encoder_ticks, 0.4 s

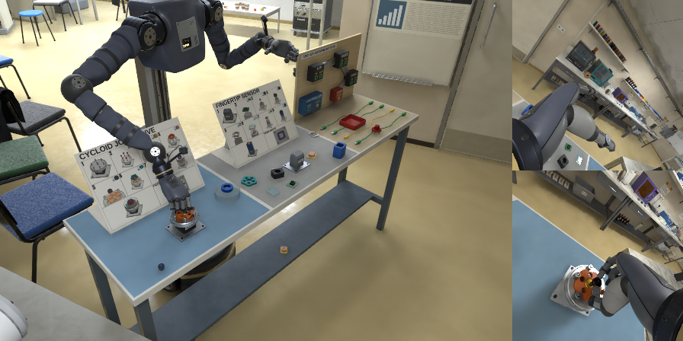R joints -4 75 -37 95 20 -29 72, 418 -500 86, 0 0 -100, 95 -30 0, 7, tips 18 31 107, 18 62 108, 6 44 64, -10 41 58, -22 41 52. L joints -10 32 8 138 58 -36 70, 460 166 465, 35 -93 -7, -94 -35 -6, 96, tips 15 12 123, 21 -106 124, 4 -106 125, -13 -107 122, -28 -104 102. Torso joints 936. Base. Camera 1140 -1313 963, -39 73 -56, 88 48 1
1999,2896,1631,3129,2279,1720,2865,7,18,31,107,18,62,108,6,44,64,-10,41,58,-22,41,52,1939,2408,2136,3615,2705,1634,2849,96,15,12,123,21,-106,124,4,-106,125,-13,-107,122,-28,-104,102,936,0,0,2048

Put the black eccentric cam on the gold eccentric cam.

2002,2880,1630,3113,2272,1721,2863,0,18,32,105,19,57,106,7,44,64,-10,41,58,-21,41,52,1939,2408,2136,3615,2705,1635,2848,96,15,12,123,21,-106,124,4,-106,125,-13,-107,122,-28,-104,102,936,0,0,2048
